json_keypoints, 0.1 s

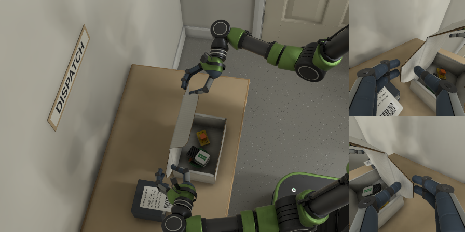R 628 -165 1037, 61 70 -37, 75 -66 0, 22, tips 0 -20 145, 12 19 147, -12 19 147. L 634 157 1037, 59 -72 -37, -78 -63 0, 27, tips 0 22 146, 12 -22 146, -12 -22 146. Base. Camera 371 653 2437, 18 -44 -88, -97 -21 -9
{"right": {"points": [555.2, -248.7, 1081.6, 612.8, -151.2, 1037.0, 644.1, -178.5, 1037.1], "thumb": [0.0, -19.8, 145.3], "index": [11.5, 18.7, 146.8], "middle": [-11.5, 18.9, 146.6]}, "left": {"points": [563.9, 243.6, 1081.7, 616.0, 142.6, 1036.7, 652.4, 172.1, 1036.8], "thumb": [0.0, 22.2, 145.6], "index": [11.5, -21.7, 146.5], "middle": [-11.5, -21.7, 146.5]}, "base": [0.0, 0.0, 0.000]}

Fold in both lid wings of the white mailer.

{"right": {"points": [556.6, -237.3, 1082.1, 615.2, -141.2, 1037.3, 640.8, -162.7, 1037.2], "thumb": [0.0, -15.3, 145.3], "index": [11.5, 13.2, 146.8], "middle": [-11.5, 13.9, 146.5]}, "left": {"points": [564.9, 230.8, 1081.7, 618.1, 131.2, 1036.8, 648.4, 154.8, 1036.8], "thumb": [0.0, 17.3, 145.6], "index": [11.5, -16.8, 146.4], "middle": [-11.5, -16.8, 146.4]}, "base": [-0.2, -0.1, 0.000]}
